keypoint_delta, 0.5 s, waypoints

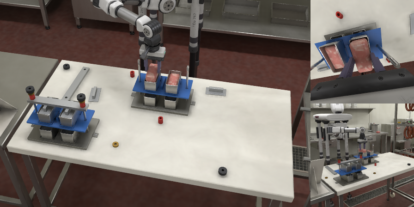R -23 1159 1438, 0 100 0, -98 0 21, 48. Base. Camera 2140, -1 69 72, 100 1 0

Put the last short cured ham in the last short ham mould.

R500520500496499502505500498 B500500500
